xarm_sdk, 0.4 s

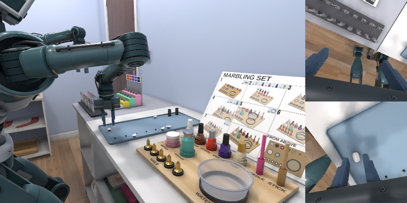R 350 -131 44, 1 0 -100, 90 -44 1, 28. L 393 223 263, 0 0 -100, 0 -100 0, 110. Base. Camera -37 -863 335, 65 72 -23, 74 -67 -1
right.set_servo_cartesian([350.5, -131.0, 43.6, 179.4, -0.1, 63.8])
right.set_gripper_position(217)
left.set_servo_cartesian([392.9, 223.3, 262.8, 180.0, 0.0, 0.1])
left.set_gripper_position(850)
base.move(0.0, 0.0, 0.0)

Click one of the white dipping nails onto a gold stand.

right.set_servo_cartesian([349.8, -132.5, 23.3, 179.4, -0.2, 65.3])
right.set_gripper_position(193)
base.move(-0.2, -0.2, 0.0)
